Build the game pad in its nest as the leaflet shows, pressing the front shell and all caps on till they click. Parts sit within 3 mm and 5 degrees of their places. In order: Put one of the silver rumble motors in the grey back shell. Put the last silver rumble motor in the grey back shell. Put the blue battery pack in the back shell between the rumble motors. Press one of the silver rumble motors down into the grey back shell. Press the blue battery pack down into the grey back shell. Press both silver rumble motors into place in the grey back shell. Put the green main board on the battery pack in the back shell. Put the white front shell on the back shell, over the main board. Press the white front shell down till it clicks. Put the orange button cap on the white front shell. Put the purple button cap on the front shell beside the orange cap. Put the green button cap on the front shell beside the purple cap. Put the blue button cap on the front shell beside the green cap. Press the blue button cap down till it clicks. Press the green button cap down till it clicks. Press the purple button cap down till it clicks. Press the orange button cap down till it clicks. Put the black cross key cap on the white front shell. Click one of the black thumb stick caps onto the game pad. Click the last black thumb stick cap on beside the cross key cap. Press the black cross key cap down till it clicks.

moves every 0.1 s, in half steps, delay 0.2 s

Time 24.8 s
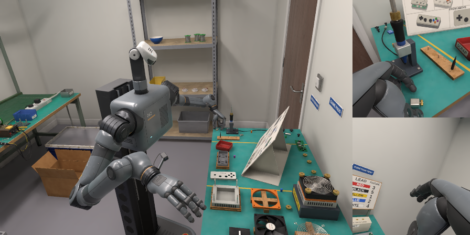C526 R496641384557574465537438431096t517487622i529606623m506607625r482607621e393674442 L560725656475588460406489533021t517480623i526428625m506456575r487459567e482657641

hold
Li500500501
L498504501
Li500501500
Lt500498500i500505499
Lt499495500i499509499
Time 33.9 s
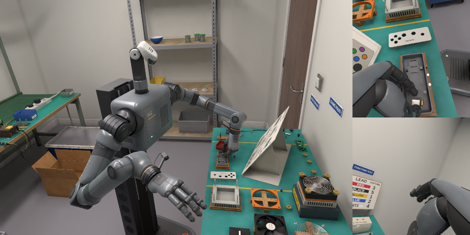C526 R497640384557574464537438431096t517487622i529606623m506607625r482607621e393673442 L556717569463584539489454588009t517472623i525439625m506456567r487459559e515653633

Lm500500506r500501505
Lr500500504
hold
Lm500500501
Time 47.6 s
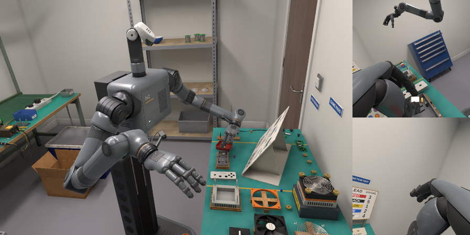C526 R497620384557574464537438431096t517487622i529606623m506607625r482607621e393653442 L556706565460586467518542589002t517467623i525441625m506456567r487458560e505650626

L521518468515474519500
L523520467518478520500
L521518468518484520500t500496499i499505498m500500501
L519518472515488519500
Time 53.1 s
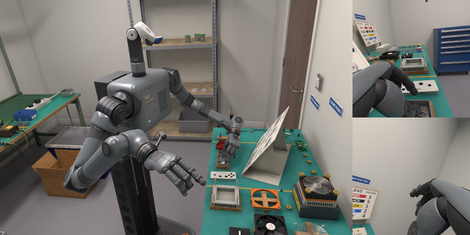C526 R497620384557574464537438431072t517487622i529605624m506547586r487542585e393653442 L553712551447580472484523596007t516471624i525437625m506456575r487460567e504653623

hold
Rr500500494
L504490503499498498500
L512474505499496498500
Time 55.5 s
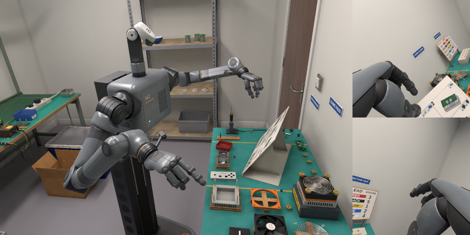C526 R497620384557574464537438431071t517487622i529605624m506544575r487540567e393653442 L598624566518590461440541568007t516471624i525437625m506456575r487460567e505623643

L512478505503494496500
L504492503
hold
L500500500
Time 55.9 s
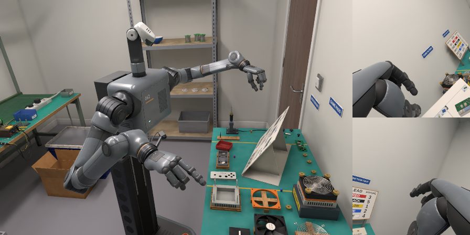C526 R497620384557574464537438431071t517487622i529605624m506544575r487540567e393653442 L600620567521590463438542566007t516471624i525437625m506456575r487460567e506619643

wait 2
R503500505504498498500
R508500514510496492500e498498501
R514500525516494487500e494496501
R518500533523490483500e494494501
R521500543532488480500e493494499
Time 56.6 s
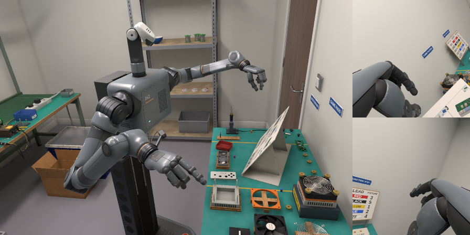C526 R498620386561573469536440429071t517487622i529605624m506544575r487540567e393653442 L600620567521590463438542567007t516471624i525437625m506456575r487460567e506619643

R524496553541486475500e490492499
R529490564547484469500e490492499
R532484574557480466500e491490496
R528476580568478465500e490488494
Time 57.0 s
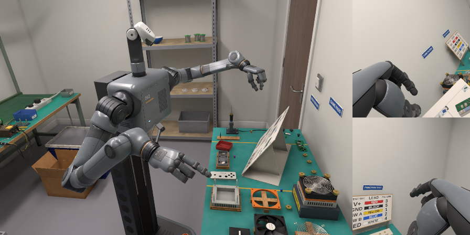C526 R504619397574567493534453418071t517487622i529605624m506544575r487540567e391651442 L600620567521590463438542567007t516471624i525437625m506456575r487460567e506619643

R524470581578478464500e489486492
R519464581588478465500e489486492
R513458577597476469500e489486492
R506452570606476473500e487484493
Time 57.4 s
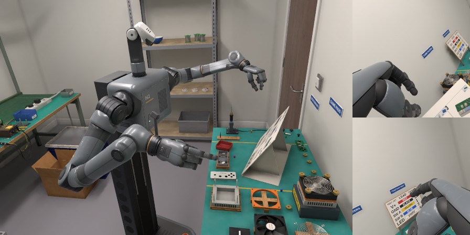C526 R510613415587537533539490408071t517487622i529605624m506544575r487540567e388649441 L600620567521590463438542567007t516471624i525437625m506456575r487460567e506619643

R501450556617478477500e487482493
R497450540626480483500e487482493
R495454523633480488500e488484495
R495460507639480494500e490482494
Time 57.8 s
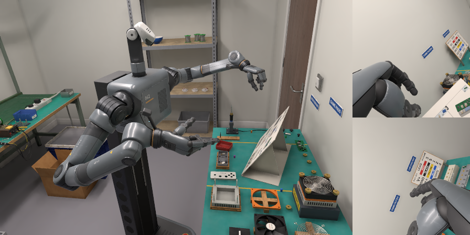C526 R511601430582481554556549433071t517487622i529605624m506544575r487540567e386645439 L600620567521590463438542567007t516471624i525437625m506456575r487460567e506619643

R498468492642478501500e491482491
R504462470640482501500e498480483
R510446444637490495500e504478475
R511444425638496493500e510474472
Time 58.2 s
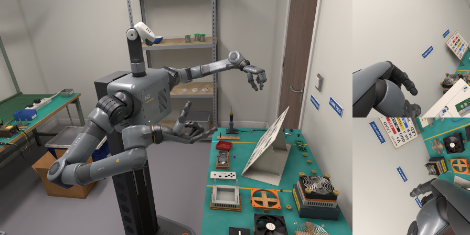C526 R511591429575436518562577513071t517487622i529605624m506544575r487540567e384640436 L600620567521590463438542566007t516471624i525437625m506456575r487460567e506619643

R514460417637496495500e510474472
R518484417639496499500e510474472
R521504422635496501500
R522524428633498502500
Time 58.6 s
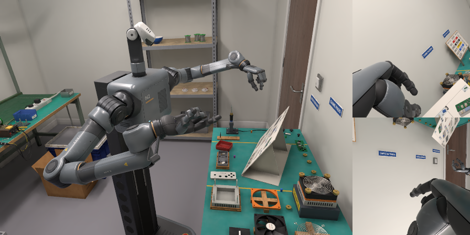C526 R513582411572447456563526573071t517487622i529605624m506544575r487540567e386634430 L600620567521590463438542567007t516471624i525437625m506456575r487460567e506619643

R522540440630500504500
R521550452625502507500
R521558463617504509500
R518564474610508510500
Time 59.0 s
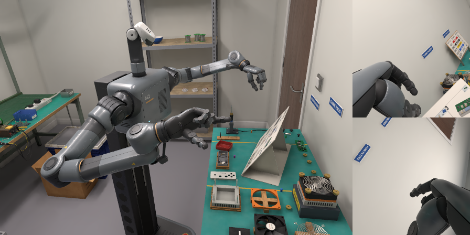C526 R519592394573516433563447557071t517487622i529605624m506544575r487540567e387628425 L600620567521590463438542566007t516471624i525437625m506456575r487460567e506619643

R514564483603510509500
R511562491595512511500
R506562499585514513500e507474487
R502556504576516513500e503474489
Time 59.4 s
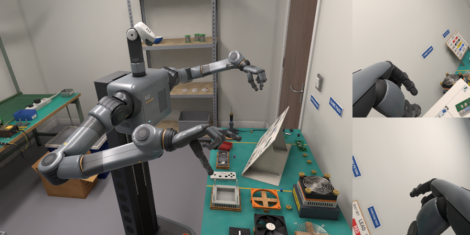C526 R522606391568559456569428508071t517487622i529605624m506544575r487540567e389623421 L600620567521590463438542566007t516471624i525437625m506456575r487460567e506619643

R499550507567516513500
R499544510557514512500
R499538510545512512500e505486493
R498530508535512510500e503484494
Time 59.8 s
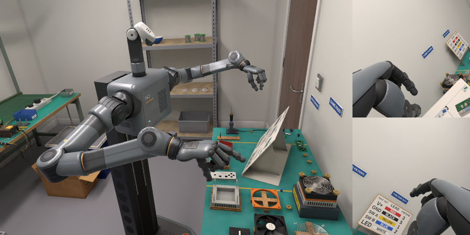C526 R522619393558581488573442463071t517487622i529605624m506544575r487540567e391619419 L600620567521590463438542567007t516471624i525437625m506456575r487460567e506619643

R497520506527510508500e504490495
R497514504519506506500e501492497
R499506503
R498502501
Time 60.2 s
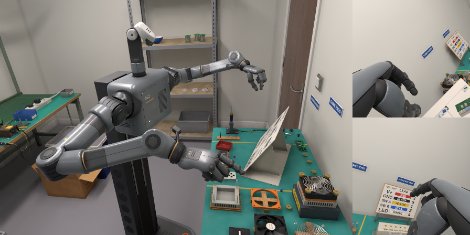C526 R521625396552585506572460443071t517487622i529605624m506544575r487540567e391616418 L600620567521590463438542567007t516471624i525437625m506456575r487460567e506619643

R500500500500500500500
R500500500
hold
B500500501
B500500504
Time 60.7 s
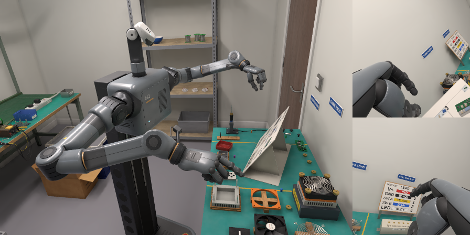C526 R521626396552585506572460443071t517487622i529605623m506544575r487540567e391616418 L600620567521590463438542567007t516471624i525437625m506456575r487460567e506619643

B500500510
B500500517
B500500523
L499500503 B500500529
R501500502 L499500503 B500500534
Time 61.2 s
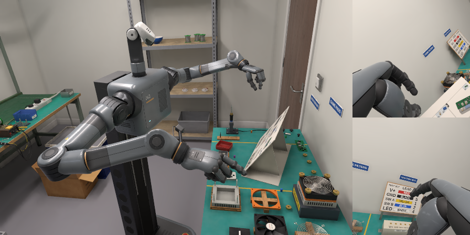C526 R527626399552585509574460446071t517487622i529605623m506544575r487540567e396616417 L599620574523590464435542564007t516471624i525437625m506456575r487460567e502619646

R501500502 B500500539
B500500543
B500500548
R501498502 L499500503499498498500 B500500553
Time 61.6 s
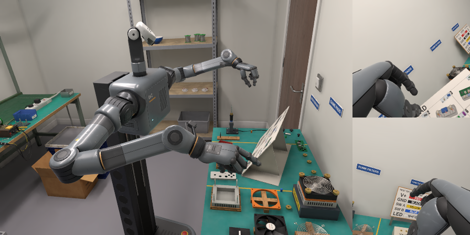C526 R540626408551585513579460453071t517487622i529605624m506544575r487540567e410616412 L594620589526590466430542557007t516471624i525437625m506456575r487460567e489619652

B500500558
L498500501500500500500 B500500562
B500500566
L500500500 B500500570
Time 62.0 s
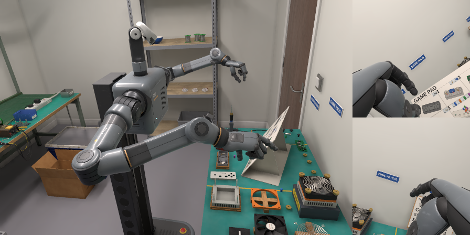C526 R559625426548585521586460467071t517487622i529605623m506544575r487540567e432616409 L584620614532590471421542544007t516471624i525437625m506456575r487460567e468619658

R500500500 B500500573
R501500502 B500500577
B500500580
L498500501 B500500582
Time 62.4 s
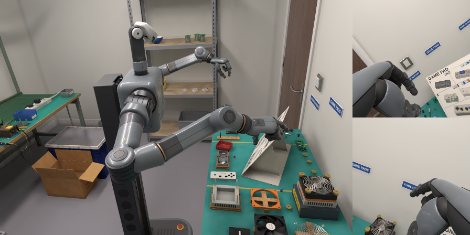C526 R580626454542585531591460485071t517487622i529605623m506544575r487540567e459616410 L565620642537590478414542527007t516471624i525437625m506456575r487460567e442619662

B500500584
B500500586
B500500587
B500500588
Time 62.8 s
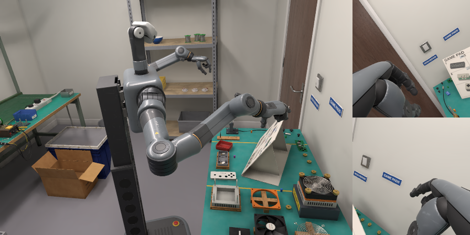C526 R596626490534585540591460508071t517487622i529605623m506544575r487540567e490616419 L535620669541590488409542506007t516471624i525437625m506456575r487460567e411619658

B500500588
B500500589
B500500588
B500500588
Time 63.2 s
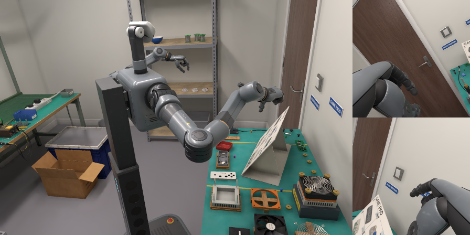C526 R602626532522585547586460531071t517487622i529605623m506544575r487540567e518616436 L498620689543590499411542482007t516471624i525437625m506456575r487460567e380619647

B500500586
B500500585
B500500583
B500500581
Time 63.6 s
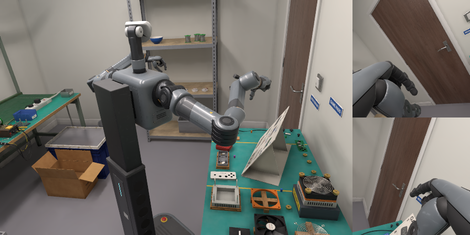C526 R598626573509585551576460552071t517487622i529605623m506544575r487540567e541616459 L457620699542590510419542460007t516471624i525437625m506456575r487460567e354619628

B500500578
B500500574
B500500571
B500500568
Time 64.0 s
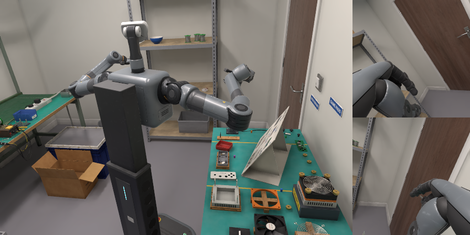C526 R585626610497585552561460568071t517487622i529605623m506544575r487540567e557616484 L418620698539590519430542442007t516471624i525437625m506456575r487460567e336619606

B500500563
R501500497 B500500559
B500500554
L502498499 B500500550
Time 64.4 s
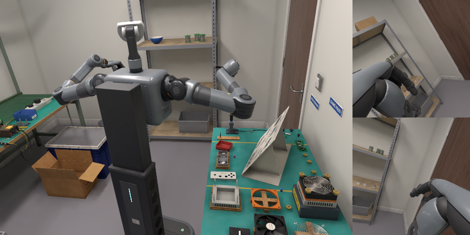C526 R568625637487585551547460579071t517487622i529605623m506544575r487540567e564616507 L387620691534590527443542429007t516471624i525437625m506456575r487460567e324619585

B500500545
B500500540
R502500499 L501500502 B500500534
B500500529
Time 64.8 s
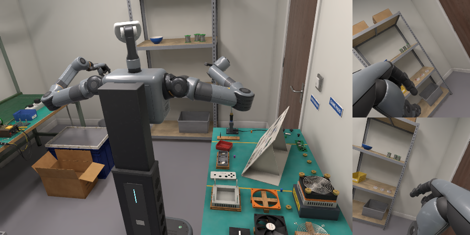C526 R550626656479585548533460585071t517487622i529605623m506544575r487540567e567616525 L363620680529590532455542421007t516471624i525437625m506456575r487460567e319619568

B500500523
L502500499 B500500517
R504500498 L503500501 B500500511
B500500506
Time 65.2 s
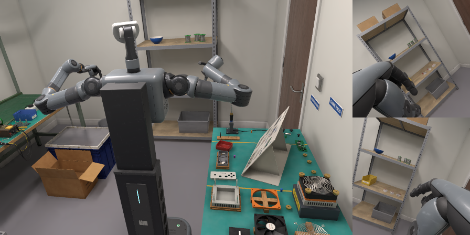C526 R542626663476585546528460588071t517487622i529605623m506544575r487540567e568616534 L354620675527590534460542418007t516471624i525437625m506456575r487460567e317619560

B502500502
R500500500 B508500500
B517500499
B526500499
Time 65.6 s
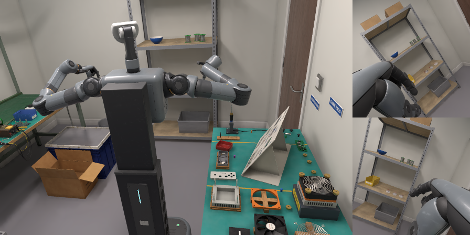C526 R540625665475585546526460588071t517487622i529605623m506544575r487540567e568616536 L352620674527590534462542418007t516471624i525437625m506456575r487460567e317619560

B534500499
B541500499
B548500499
L501500502 B554500499
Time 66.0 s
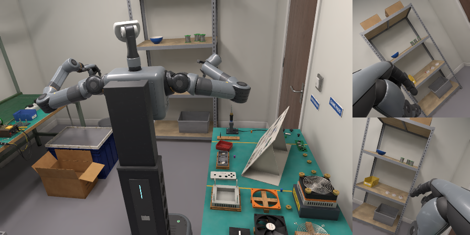C526 R542625676475585546526460588071t517487622i529605624m506544575r487540567e569616550 L353620686527590534462542418007t516471624i525437625m506456575r487460567e318619573

B559500499
B563500499
B567500499
B570500499
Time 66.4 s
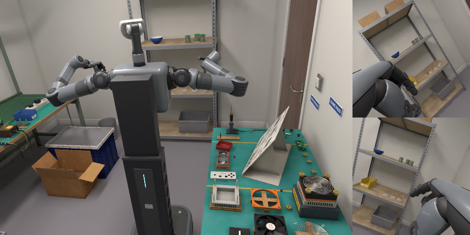C526 R546625699475585546527460588071t517487622i529605623m506544575r487540567e573616574 L357620710527590534461542418007t516471624i525437625m506456575r487460567e322619598

B572500499
B572500499
B571500499
B569500499
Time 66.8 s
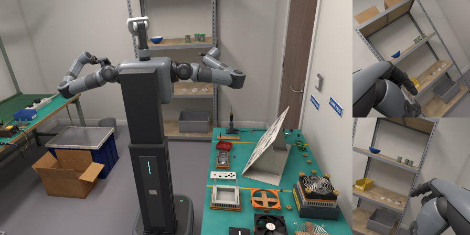C526 R551626733475585546527460588071t517487622i529605623m506544575r487540567e577616604 L362620744527590534461542418007t516471624i525437625m506456575r487460567e326619629

B566500499
B563500499
B558500499
B552500499
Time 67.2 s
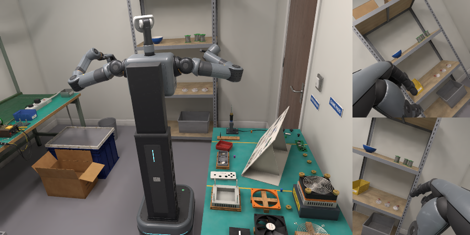C526 R555626762475585546527460588071t517487622i529605623m506544575r487540567e581616632 L366620773527590534461542418007t516471624i525437625m506456575r487460567e330619658

B546500499
B540500499
B532500500
B523500500
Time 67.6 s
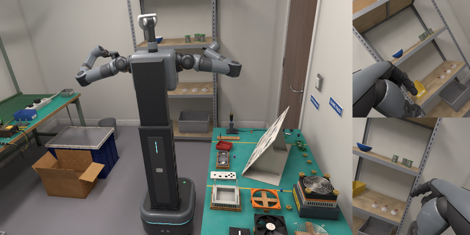C526 R558626782475585546527461588071t517487622i529605623m506544575r487540567e584616652 L370620794527590533461542418007t516471624i525437625m506456575r487460567e333619678

B514500500
B506500500
B501500496
B500500489
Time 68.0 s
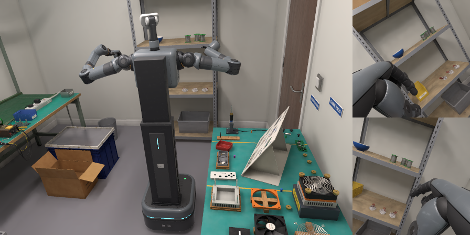C526 R559626789475585546527461588071t517487622i529605623m506544575r487540567e585616659 L371620801527590533461542418007t516471624i525437625m506456575r487460567e334619685

B500500479
B500500469
R504502503 L505500504 B500500460
B500500453
